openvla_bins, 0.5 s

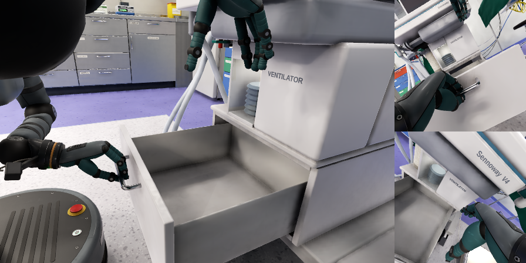R 43 -113 377, -4 92 39, 90 -14 42, 96, tips 15 -12 123, 21 106 124, 4 106 125, -13 107 122, -28 104 102. L -185 111 548, 60 70 38, -73 68 -9, 0, tips 16 -46 122, 21 -58 125, 3 -49 125, -13 -51 121, -28 -60 110. Camera 705, 3 -92 -39

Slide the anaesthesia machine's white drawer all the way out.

128 128 128 128 128 128 255 128 128 128 128 128 128 128 128 128 128 128 128 128 128 128 128 128 128 128 128 128 23 127 138 129 128 119 128 127 117 128 128 117 128 129 120 127
